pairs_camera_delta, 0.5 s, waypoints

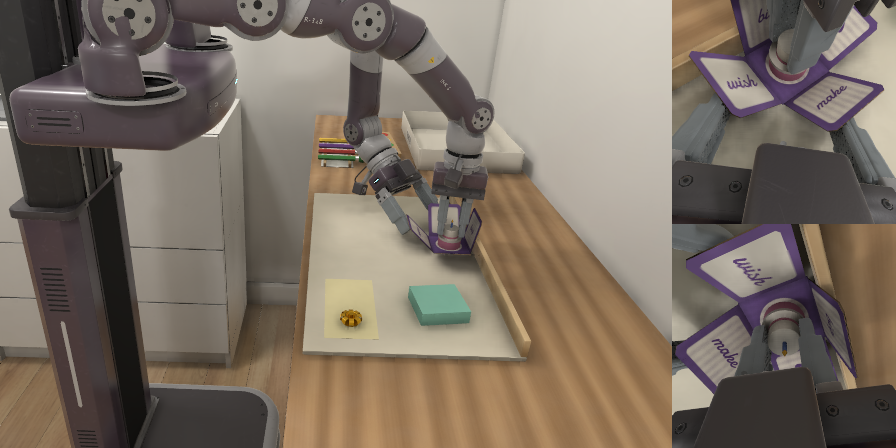R 222 7 1059, -6 90 44, 98 13 -14, 29. L 170 -10 1107, 51 84 -19, -71 29 -64, 94. Base. Camera 517, 4 -89 -45

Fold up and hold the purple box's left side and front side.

R: position x=-1 y=+2 z=+1 rotation rx=+0.7 ry=+0.0 rz=-0.5 grip=-2 | L: position x=+22 y=+20 z=-19 rotation rx=+0.6 ry=-0.5 rz=-0.3 grip=-26 | base forward=+0 left=+0 turn_left=+0.0
